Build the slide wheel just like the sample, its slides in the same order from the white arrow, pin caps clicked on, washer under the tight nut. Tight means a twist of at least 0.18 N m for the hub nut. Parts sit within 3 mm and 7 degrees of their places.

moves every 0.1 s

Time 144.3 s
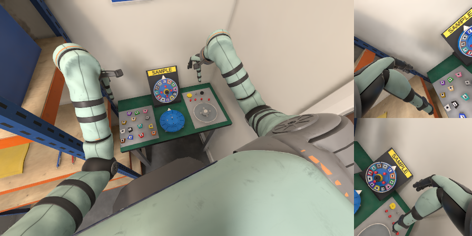C559 R521605374500600500458500591081t513490603i518589604m503590605e576602312 L434595340500600500542500409080t513510603i518411604m503411605e443603267

R499498498 L499499498
Rm500499500
Ri498500500m500484499 L500498499
R500498499i496500500m500463488 L500498499
Ri496500500m501453468
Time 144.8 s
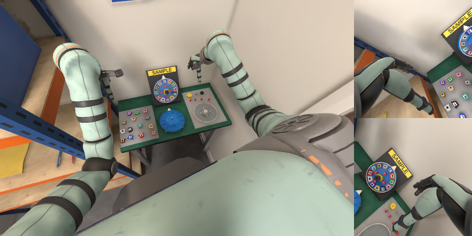C559 R521605374500600500458500591074t513490603i515589604m503563600e576602312 L434595341500600500542500409080t513510603i518411604m503411605e443603267

Ri497500500m502464463
Rm501483472
hold
Rm500498494
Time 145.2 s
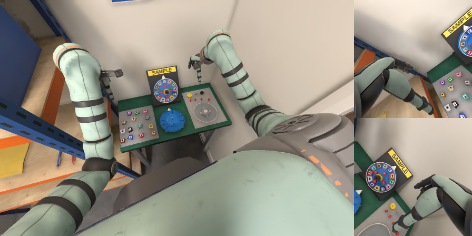C559 R521605374500600500458500591061t513490603i513589604m505536566e576602312 L434595341500600500542500409080t513510603i518411604m503411605e443603267

Rm500500496
Rt500506501i500495501 L499507491e493507492
Rt500511501i500489501 L498520481e483518479
Rt500512501i500488501 L496533470e470526465
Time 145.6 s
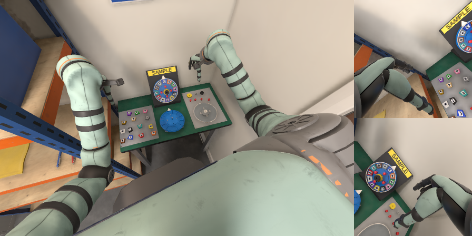C559 R521605374500600499458500591049t513497604i513581605m505537562e576602312 L434602335500600500542500409080t513510603i518411604m503411605e439607262

Rt500513500i500487500 L495543462e457527453
Rt500512500i500487500 L495549458e447521446
Rt500512500i500488500 L495553455e457517440
Rt500505500i500496500 L495554454e476516437
